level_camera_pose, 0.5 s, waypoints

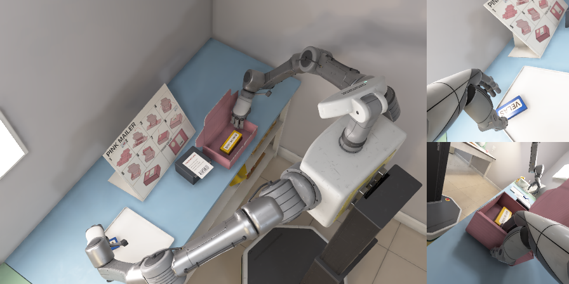R 141 1721 1158, -4 100 -6, -49 -7 -87, 5, tips 16 37 134, 25 58 135, 7 57 135, -11 56 132. L -409 1649 562, 0 100 0, 49 0 -87, 57, tips 13 -14 134, 25 -87 135, 6 -88 135, -11 -88 132. Base. Camera 2527, 1 85 53, 100 -1 0
R535930540496600494451493413005t500500500i500500500m500500500r500500500 L398912391500600500549500413057t500500500i500500500m500500500r500500500 B500500500

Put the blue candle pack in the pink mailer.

R535930540496600494451493413000t494519493i497489496m500496499r500497499 L396927393500600500548500412054t500498500i500501500m500502500
